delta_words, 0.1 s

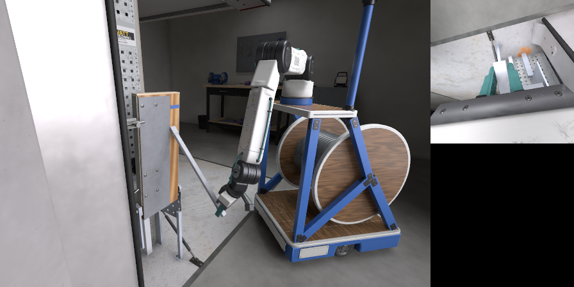R 28 498 724, -38 89 26, -57 0 -82, 22. Camera 941, 0 28 96, 100 -1 0

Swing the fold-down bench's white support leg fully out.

R right 33 up 40 near 20 tipnear 2 tipright 4 close 22
